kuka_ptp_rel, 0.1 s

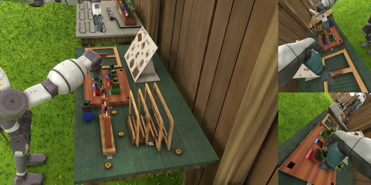R joints 38 38 -41 103 69 -67 -56, 608 -107 124, 24 0 -97, 0 100 0, 72, tips 21 12 153, 34 104 155, 9 104 154. L joints 51 60 -35 82 102 -85 -69, 641 455 276, 0 0 -100, -17 99 0, 119, tips 22 14 152, 30 -130 154, 6 -130 154. Torso joints 565. Base. Camera 570 -1377 939, 18 79 -58, 98 -20 3

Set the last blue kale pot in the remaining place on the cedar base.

R: PTP_REL {A1 0.92, A2 1.00, A3 0.71, A4 1.26, A5 1.65, A6 -1.81, A7 0.92}
R: GRIP(79.9)
L: PTP_REL {A1 0.01, A2 0.01, A3 0.00, A4 0.07, A5 -0.02, A6 0.01, A7 0.06}
